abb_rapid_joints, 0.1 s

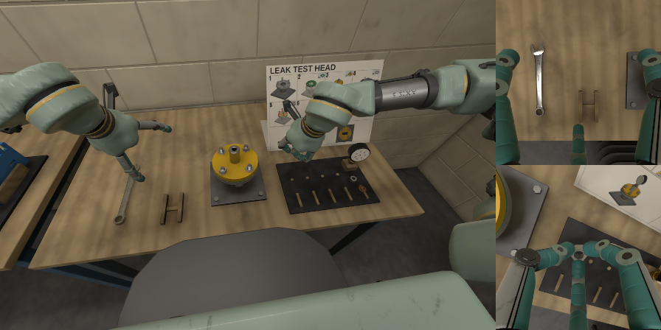R joints 103 48 -108 130 -138 89 -25, 474 -204 959, 39 1 -92, -8 -100 -5, 14, tips 0 -14 146, 13 8 146, -13 8 146. L joints 108 51 -100 132 -137 97 -7, 478 215 1030, 48 0 -88, 43 -87 23, 142, tips 0 82 147, 71 -41 147, -71 -41 147. Torso joints 360. Base. Head -8 52. Camera 100 -11 1388, 61 -9 -79, -14 -99 0
T_ROB_R: MoveAbsJ [103.0,48.2,-107.9,129.7,-138.1,88.6,-25.0], vmax, fine, tool0;
T_ROB_R: g_MoveTo 13.8;
T_ROB_R: Set_thumb [0.0,-13.9,146.0];
T_ROB_R: Set_index [13.1,7.6,145.7];
T_ROB_R: Set_middle [-13.4,7.9,145.7];
T_ROB_L: MoveAbsJ [107.9,51.1,-100.4,132.2,-137.2,97.1,-7.0], vmax, fine, tool0;
T_ROB_L: g_MoveTo 142.1;
T_ROB_L: Set_thumb [0.0,81.8,146.8];
T_ROB_L: Set_index [70.6,-41.0,146.6];
T_ROB_L: Set_middle [-71.1,-40.9,146.7];
Set_torso [359.8];
Set_base [0.0,0.0,0.0];
Set_head [-8.2,51.6];

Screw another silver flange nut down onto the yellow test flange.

T_ROB_R: MoveAbsJ [102.3,42.5,-101.8,127.2,-135.3,91.6,-14.4], vmax, fine, tool0;
T_ROB_R: g_MoveTo 0.6;
T_ROB_R: Set_thumb [0.0,-4.9,141.5];
T_ROB_R: Set_index [1.6,0.8,139.3];
T_ROB_R: Set_middle [-1.8,1.1,139.3];
T_ROB_L: g_MoveTo 141.7;
T_ROB_L: Set_thumb [0.0,81.6,147.3];
T_ROB_L: Set_index [70.5,-40.9,146.6];
T_ROB_L: Set_middle [-70.4,-41.2,146.4];
Set_base [0.0,0.1,0.0];
